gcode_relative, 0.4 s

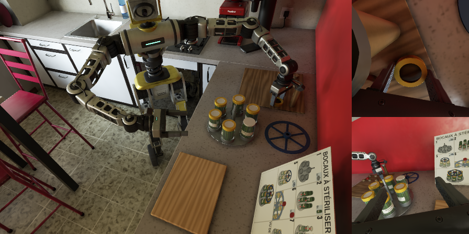R 573 9 1110, 27 96 -11, 96 -27 0, 95. L 434 557 916, 0 0 -100, 27 -96 0, 58. Base. Camera 1106 -112 1725, -68 12 -73, 27 96 -10

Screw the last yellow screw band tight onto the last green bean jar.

T2 G91 G1 X14.4 Y-24.6 Z63.8 A0.0 B-0.2 C10.4 S44.9
